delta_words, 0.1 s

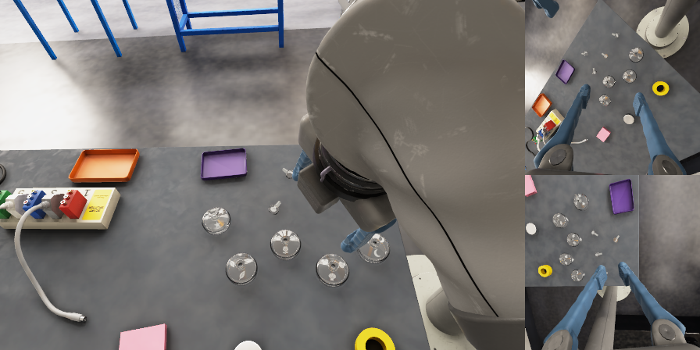R 100 340 457, -21 97 -7, -6 6 100, 24. L 58 323 207, -1 94 34, 51 30 -81, 88. Camera 581, -6 78 62, 100 7 0

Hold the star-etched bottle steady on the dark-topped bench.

R left 39 down 9 near 22 tipnear 1 ccw 3 tipleft 4 L left 38 down 22 away 9 tipaway 6 ccw 10 tipright 3
